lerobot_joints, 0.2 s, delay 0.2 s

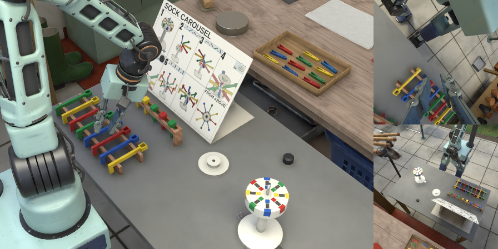R joints -77 16 -62 134 37 60 99, 248 177 224, -31 23 -92, -88 30 37, 24. Torso joints 393. Base. Camera -121 -688 1152, 41 57 -71, 82 -58 0
{"j1.pos": -77.3, "j2.pos": 16.1, "j3.pos": -62.5, "j4.pos": 134.4, "j5.pos": 37.5, "j6.pos": 60.2, "j7.pos": 98.6, "grip.pos": 17, "t1.pos": 392.8, "forward.pos": 0.0, "left.pos": 0.0, "turn_left.pos": 0.0}

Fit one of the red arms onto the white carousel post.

{"j1.pos": -68.8, "j2.pos": 16.7, "j3.pos": -42.1, "j4.pos": 132.0, "j5.pos": 24.9, "j6.pos": 51.8, "j7.pos": 82.4, "grip.pos": 17, "t1.pos": 392.5, "forward.pos": 0.0, "left.pos": 0.2, "turn_left.pos": 0.0}
